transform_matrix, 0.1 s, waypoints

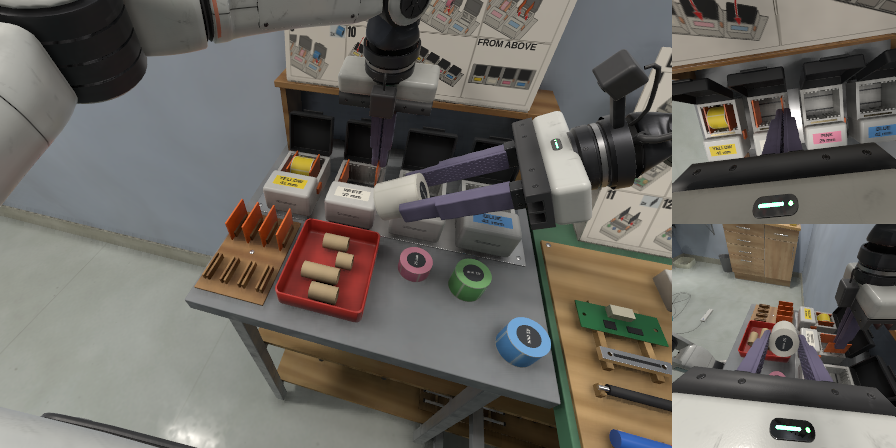R 450 -20 155, 5 86 -50, 100 -6 0, 50. L 604 36 93, 18 -1 -98, -5 -100 0, 2. Base. Head 12 49. Camera 147 16 426, 65 14 -75, 21 -98 0
right matrix: 0.031 0.998 0.050 0.450 0.503 -0.059 0.862 -0.020 0.864 -0.001 -0.504 0.155; gripper: 0.050
left matrix: 0.982 -0.053 0.184 0.604 -0.052 -0.999 -0.009 0.036 0.184 -0.001 -0.983 0.093; gripper: 0.002
base: 0.000 0.000 0.000
head: 0.213 0.848

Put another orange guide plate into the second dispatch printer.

right matrix: 0.030 0.998 0.050 0.449 0.502 -0.059 0.863 -0.020 0.864 -0.001 -0.503 0.155; gripper: 0.040
left matrix: 0.982 -0.053 0.181 0.602 -0.053 -0.999 -0.005 0.036 0.181 -0.004 -0.984 0.089; gripper: 0.000
head: 0.216 0.847
